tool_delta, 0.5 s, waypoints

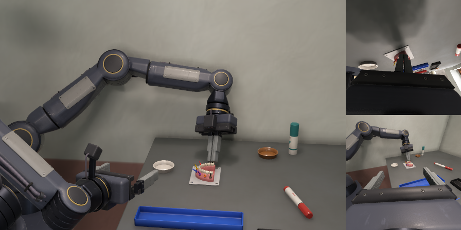R -102 531 1034, 43 14 89, 90 -6 -43, 110. L 102 652 1349, -13 78 -61, 83 -25 -50, 2. Camera 1537, -1 36 93, 100 1 0

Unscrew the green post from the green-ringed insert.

R500500500500500500500 L501499500500500474498
